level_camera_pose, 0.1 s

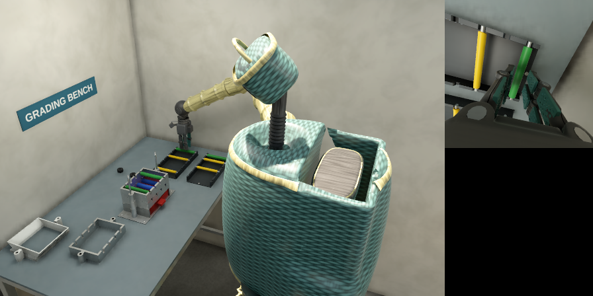R -222 1023 1822, 1 100 0, 38 0 93, 27. Base. Camera 1084, 0 50 87, 100 1 0
R444756706501600500538500593027 B500500500

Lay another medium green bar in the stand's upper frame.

R445756706500600500538500593027
